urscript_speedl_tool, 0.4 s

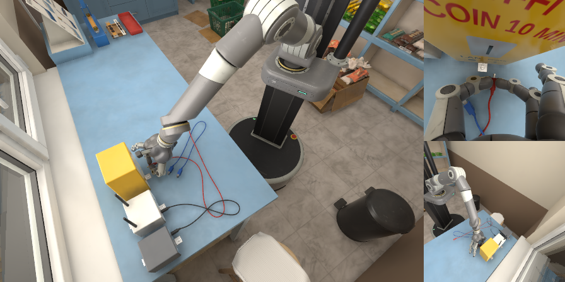R -256 767 387, -49 86 -10, -52 -21 83, 3, tips 0 -15 160, 30 93 177, 0 12 160, -30 94 177. Camera 1561, 0 84 55, 100 0 0

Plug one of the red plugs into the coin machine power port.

speedl(in_tool([-0.017, 0.014, -0.005, 0.02, 0.05, 0.02]), a=5)
rq_move(255)
set_thumb([0.000, 0.000, 0.000])
set_index([0.000, 0.000, 0.000])
set_middle([0.000, 0.000, 0.000])
set_ring([0.000, 0.000, 0.000])
